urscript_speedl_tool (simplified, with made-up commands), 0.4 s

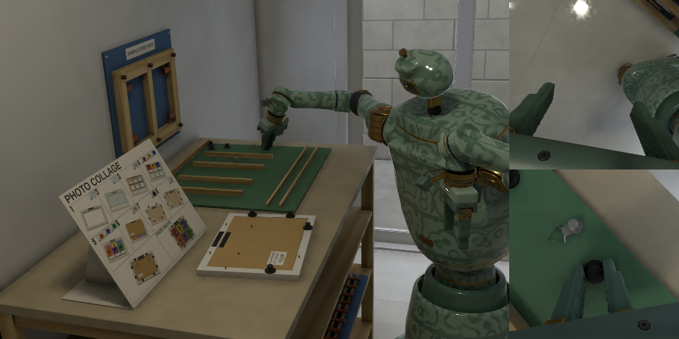R 1 763 2332, -28 90 32, 74 -1 67, 21. L 405 659 1311, -1 100 0, -4 0 100, 86. Base. Camera 791, -2 35 94, 100 6 0

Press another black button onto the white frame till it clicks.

right: speedl(in_tool([0.001, -0.001, -0.001, 0.00, 0.00, 0.00]), a=5)
right: rq_move(255)
left: speedl(in_tool([0.000, 0.000, 0.000, 0.00, 0.00, 0.00]), a=5)
left: rq_move(56)
set_base([0.000, 0.000, 0.000])
